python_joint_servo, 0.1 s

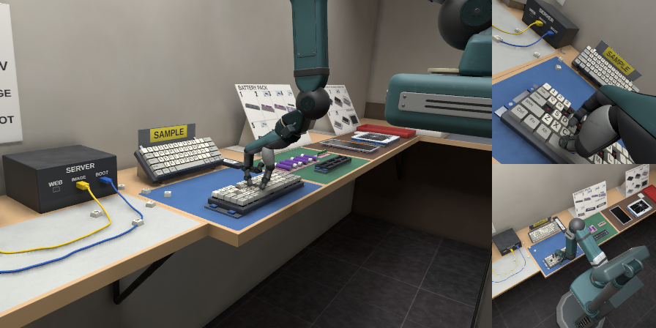R joints -8 52 136 -46 8, 447 72 873, 0 8 -100, 100 3 0, 10, tips 15 29 124, 15 64 125, 7 44 74. Torso joints 770. Camera -23 775 1138, 56 -79 -25, -80 -59 6
arm.servo_j([-0.135, 0.901, 2.382, -0.796, 0.134])
arm.gripper.move(0.010)
arm.move_thumb(0.015, 0.029, 0.124)
arm.move_index(0.015, 0.064, 0.125)
arm.move_middle(0.007, 0.044, 0.074)
torso.move(0.770)

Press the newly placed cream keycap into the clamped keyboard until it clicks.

arm.servo_j([-0.135, 0.893, 2.385, -0.791, 0.134])
